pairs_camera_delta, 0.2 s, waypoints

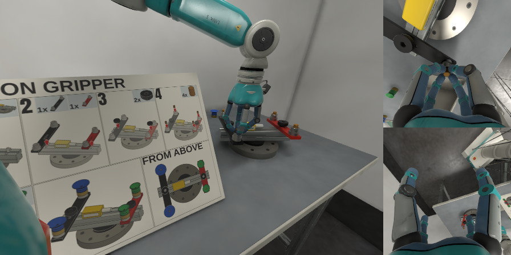R 507 -71 -17, 0 90 43, -75 -28 60, 126, tips 0 -73 123, 72 0 123, 0 72 123, -72 0 123. L 134 4 399, -5 90 43, 98 12 -14, 14, tips 0 13 122, 13 0 122, 0 -15 122, -13 0 123. Base. Head 41 25. Camera 289, 0 -90 -43

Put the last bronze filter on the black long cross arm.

R: position x=+0 y=+0 z=+0 rotation rx=+0.0 ry=+0.0 rz=-0.1 index index_x=+0 index_y=+0 index_z=+0 ring ring_x=+0 ring_y=+0 ring_z=+0 | L: position x=+0 y=+0 z=+0 rotation rx=+0.0 ry=+0.1 rz=-0.2 grip=+10 thumb thumb_x=+0 thumb_y=+5 thumb_z=+1 index index_x=+9 index_y=+0 index_z=+2 middle middle_x=+0 middle_y=-4 middle_z=+0 ring ring_x=-6 ring_y=+0 ring_z=+1 | base forward=+1 left=+0 turn_left=+0.1 | head pan=-0.1 tilt=+0.3
